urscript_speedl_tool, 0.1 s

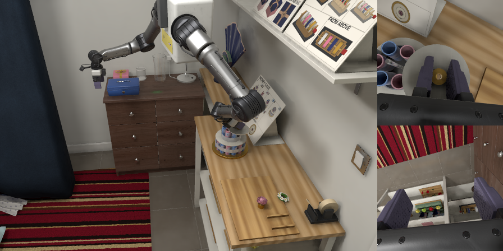R -562 857 1817, 0 100 0, -6 0 100, 94. L 272 881 1375, 68 65 33, 44 0 -90, 22. Base. Camera 1098, 0 54 84, 100 0 0

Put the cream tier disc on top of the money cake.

speedl(in_tool([0.000, 0.000, 0.000, 0.00, 0.00, 0.00]), a=5) # right
rq_move(0) # right
speedl(in_tool([0.003, -0.017, 0.008, 0.05, 0.02, -0.10]), a=5) # left
rq_move(217) # left
set_base([0.000, 0.000, 0.00])
